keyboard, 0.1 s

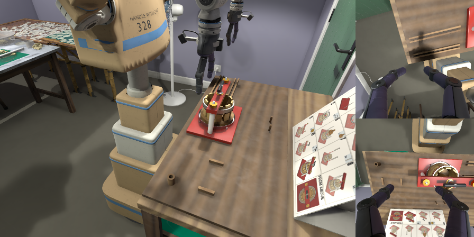R 84 309 592, 0 100 0, 39 0 92, 91, tips 0 -54 146, 0 54 147. L 274 346 1102, 0 100 0, -55 0 -84, 38, tips 0 28 146, 0 -26 146. Base. Camera 1394, 0 61 79, 100 0 0

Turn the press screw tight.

esc
